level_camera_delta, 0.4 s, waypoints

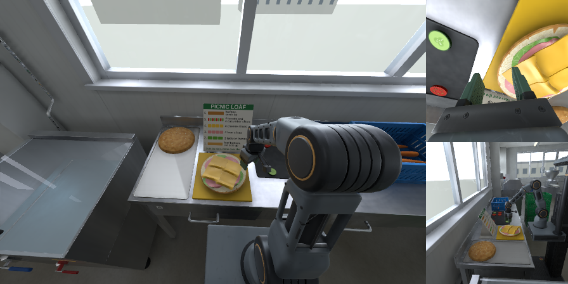R 171 557 402, 0 100 2, -85 1 -53, 55. Base. Camera 648, 0 72 70, 100 0 0

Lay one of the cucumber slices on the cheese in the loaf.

R622502491499556500500
